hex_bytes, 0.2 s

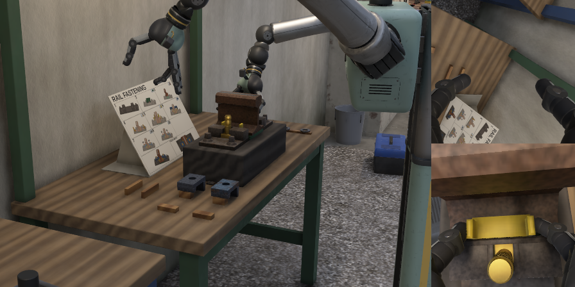R 102 576 2220, -24 79 -57, -91 2 41, 68, tips 0 -46 145, 23 87 141, 0 39 146, -23 78 145. L -183 311 1628, -56 82 7, -83 -56 -6, 72, tips 0 46 145, 23 -102 130, 0 -44 147, -23 -102 129. Base. Camera 752, 0 30 95, 100 0 0

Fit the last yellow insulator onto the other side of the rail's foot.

7CE7F88337FB8497F69578008008008008008008008008008008008008008008008008008006E4800800800800800800800800800800800800800800800
